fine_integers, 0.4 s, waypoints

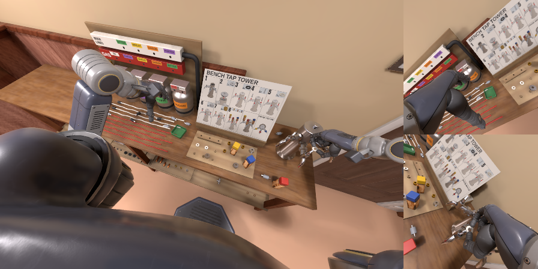R 481 -331 1010, 0 0 -100, 84 54 1, 6, tips 18 32 107, 18 60 108, 6 44 65, -10 42 58, -22 42 52. L 382 295 1131, 0 0 -100, -100 0 0, 96, tips 15 12 123, 21 -106 124, 4 -106 125, -13 -107 122, -28 -104 102. Base. Camera 98 23 1507, 50 18 -85, 33 -94 0
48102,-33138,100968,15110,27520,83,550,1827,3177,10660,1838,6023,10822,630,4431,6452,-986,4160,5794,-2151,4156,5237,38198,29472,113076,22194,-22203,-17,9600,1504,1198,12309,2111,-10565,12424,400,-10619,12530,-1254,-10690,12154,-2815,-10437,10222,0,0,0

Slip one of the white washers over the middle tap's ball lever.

48062,-33126,99301,15114,27510,86,0,1824,3468,10455,1920,5589,10596,632,4440,6454,-994,4176,5775,-2128,4119,5304,38169,29475,113085,22198,-22207,-25,9600,1504,1198,12309,2111,-10565,12424,400,-10619,12530,-1254,-10690,12154,-2815,-10437,10222,1,22,2
